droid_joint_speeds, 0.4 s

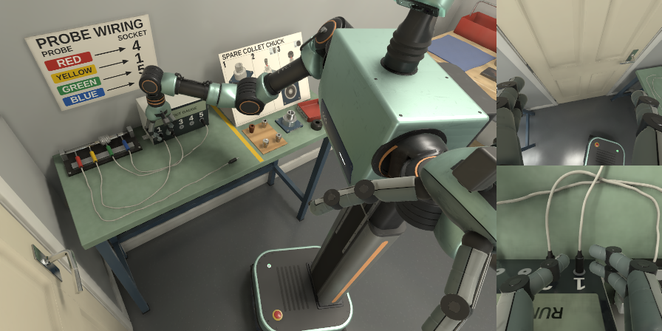R joints 36 17 66 14 -102 -36, 588 -380 81, 1 -1 -100, 88 48 0, 24, tips 0 -21 145, 12 20 146, -12 20 146. L joints 72 110 137 -66 101 -40, 285 385 614, 71 18 -68, 23 -97 -3, 126, tips 0 75 145, 12 -74 147, -12 -74 147. Torso joints 839. Base. Camera 421 481 883, -13 -64 -76, -99 12 6

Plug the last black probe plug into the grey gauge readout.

[-0.34, -0.08, 0.66, 0.01, -0.31, 0.97, 0.77, 0.000, -0.005, 0.000, 0.000, 0.003, 0.000, 0.000, 0.003, 0.000, 0.00, 0.02, 0.00, 0.01, -0.02, -0.01, 0.00, 0.000, 0.000, 0.000, 0.000, 0.000, 0.000, 0.000, 0.000, 0.000, 0.000, 0.000, 0.000, 0.000]
